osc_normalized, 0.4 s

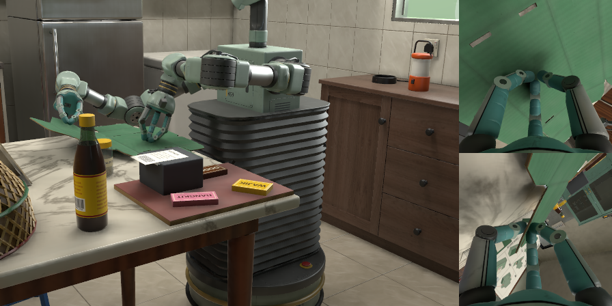R 664 -144 69, 33 89 -32, -22 40 89, 10, tips 0 -23 144, 5 -7 146, -5 -6 146. L 468 16 19, 43 0 -90, 90 1 43, 6, tips 0 12 147, 9 -5 146, -9 -6 146. Base. Camera 1254 1522 453, -57 -78 -27, -81 59 2

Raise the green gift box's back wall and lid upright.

[-0.089, -0.002, 0.115, 0.059, -0.397, 0.165, 0.64, 0.000, 0.009, -0.005, 0.000, 0.000, 0.000, 0.000, 0.000, 0.000, 0.000, 0.000, 0.000, 0.000, 0.000, 0.000, 0.60, 0.000, 0.000, 0.000, 0.013, -0.005, 0.000, -0.013, 0.003, 0.001, 0.000, 0.000, 0.000]
